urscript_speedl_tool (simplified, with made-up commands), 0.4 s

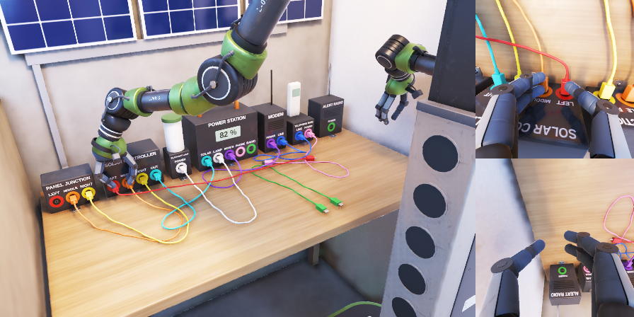R 475 434 1126, -8 99 15, -88 0 -47, 30, tips 0 -24 145, 12 23 147, -12 23 146. L -365 522 927, 6 99 9, -90 10 -43, 30, tips 0 24 145, 12 -23 147, -12 -23 147. Base. Camera 584, -2 45 89, 100 4 0

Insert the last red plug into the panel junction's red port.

right: speedl(in_tool([0.000, 0.000, 0.000, 0.00, 0.00, 0.00]), a=5)
right: rq_move(195)
right: set_thumb([0.000, 0.000, 0.000])
right: set_index([0.000, 0.000, 0.000])
right: set_middle([0.000, 0.000, 0.000])
left: speedl(in_tool([0.033, -0.223, 0.003, 0.00, 0.00, 0.02]), a=5)
left: rq_move(195)
left: set_thumb([0.000, 0.000, 0.000])
left: set_index([0.000, 0.000, 0.000])
left: set_middle([0.000, 0.000, 0.000])
set_base([0.000, 0.000, 0.000])
